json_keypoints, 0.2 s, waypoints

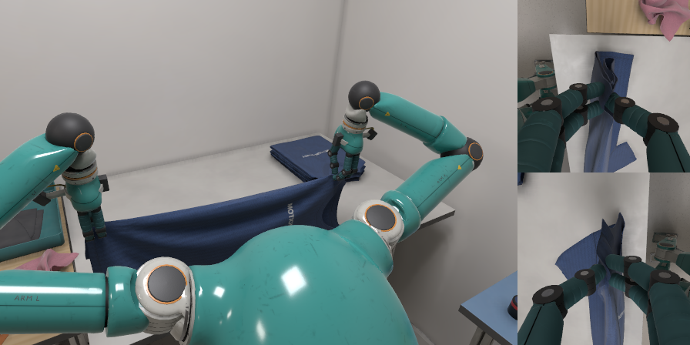R 328 -300 1053, 23 1 -97, -97 -3 -23, 0, tips 0 -6 146, 12 10 146, -12 12 147. L 313 320 1056, 20 0 -98, 98 4 20, 0, tips 0 8 145, 12 -7 146, -12 -6 146. Base. Camera -372 286 1531, 79 -39 -48, -43 -90 3
{"right": {"points": [300.8, -300.8, 1170.1, 337.9, -299.3, 1055.5, 318.4, -299.8, 1051.0], "thumb": [0.0, -6.1, 145.7], "index": [11.5, 9.8, 146.0], "middle": [-11.5, 11.7, 146.6]}, "left": {"points": [288.5, 319.7, 1173.6, 322.3, 320.3, 1058.0, 302.7, 319.5, 1054.0], "thumb": [0.0, 7.7, 144.8], "index": [11.5, -6.7, 146.3], "middle": [-11.5, -6.2, 146.3]}, "base": [0.0, 0.0, 0.000]}

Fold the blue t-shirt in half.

{"right": {"points": [312.0, -297.4, 1155.2, 341.4, -297.5, 1038.4, 321.7, -297.2, 1035.1], "thumb": [0.0, 25.8, 123.8], "index": [11.5, -14.0, 133.6], "middle": [-11.5, -14.3, 133.6]}, "left": {"points": [322.3, 322.9, 1157.6, 353.0, 323.0, 1041.2, 333.3, 322.9, 1037.7], "thumb": [0.0, -22.2, 125.0], "index": [11.5, 17.5, 132.9], "middle": [-11.5, 17.7, 132.8]}, "base": [-0.3, 0.3, 0.000]}
